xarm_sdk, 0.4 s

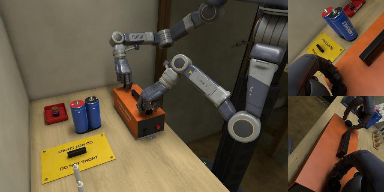R 497 -187 129, 0 0 -100, -22 98 0, 36, tips 15 21 124, 23 72 126, 6 72 126, -10 41 65, -22 39 58. L 421 56 131, 0 -1 -100, -100 -4 0, 35, tips 16 -22 124, 24 -71 125, 7 -72 125, -10 -40 66, -21 -39 59. Base. Camera 566 731 611, -15 -84 -51, -99 16 3
right.set_servo_cartesian([497.5, -186.9, 129.1, -179.8, 0.1, -167.4])
right.set_gripper_position(316)
right.move_thumb(14.7, 21.3, 124.5)
right.move_index(23.5, 71.6, 125.6)
right.move_middle(6.3, 72.3, 125.6)
right.move_ring(-10.1, 40.7, 65.4)
right.move_little(-21.6, 39.5, 58.5)
left.set_servo_cartesian([420.9, 56.1, 131.1, -180.0, -0.8, -87.7])
left.set_gripper_position(309)
left.move_thumb(15.5, -21.9, 124.1)
left.move_index(23.8, -71.2, 125.1)
left.move_middle(6.7, -72.2, 125.3)
left.move_ring(-9.9, -40.2, 66.0)
left.move_little(-21.4, -39.3, 59.2)
base.move(0.0, 0.0, 0.0)

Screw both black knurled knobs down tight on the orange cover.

right.set_servo_cartesian([497.9, -186.4, 129.3, -180.0, -0.1, -134.8])
right.move_thumb(14.3, 21.2, 124.2)
right.move_middle(6.3, 72.1, 125.4)
right.move_ring(-10.1, 40.6, 65.2)
right.move_little(-21.8, 39.5, 58.2)
left.set_servo_cartesian([420.1, 57.4, 129.3, -180.2, 0.1, -55.0])
left.move_index(23.8, -70.9, 125.0)
left.move_middle(6.7, -71.7, 125.3)
left.move_ring(-10.0, -40.2, 65.8)
left.move_little(-20.9, -39.3, 58.8)
base.move(-0.1, 0.0, 0.0)
